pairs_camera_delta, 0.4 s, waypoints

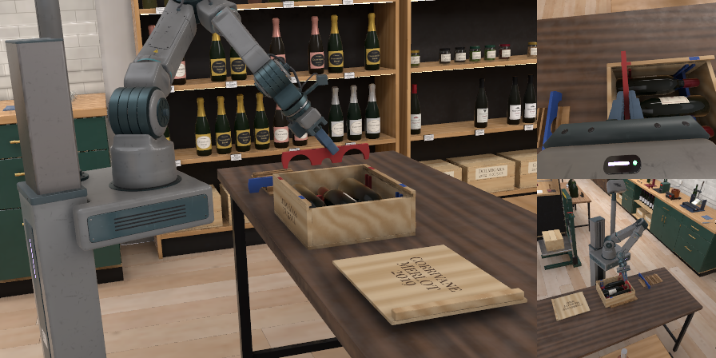R 152 -74 1570, 64 70 33, 25 22 -94, 9. Base. Camera 1306, -5 -97 -25

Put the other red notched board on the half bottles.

position x=+1 y=+13 z=+1 rotation rx=-0.1 ry=+0.0 rz=+0.0 grip=-9 | base forward=+0 left=+0 turn_left=+0.0
